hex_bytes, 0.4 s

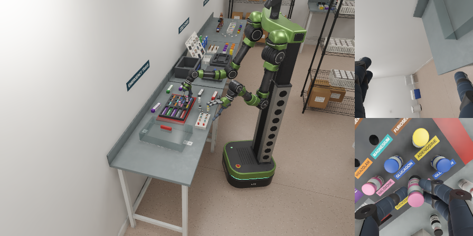R 61 1281 1963, 0 100 0, 83 0 56, 15, tips 0 -16 145, 12 16 146, -12 16 146. L 217 1047 1427, -83 33 -46, 30 94 13, 126, tips 0 75 145, 12 -74 147, -12 -74 147. Base. Camera 1364, -1 61 79, 100 2 0

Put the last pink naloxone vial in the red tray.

8038038147EA800800FED800800800800800800800800800800800800800800800000800800800800800800800800800800800800
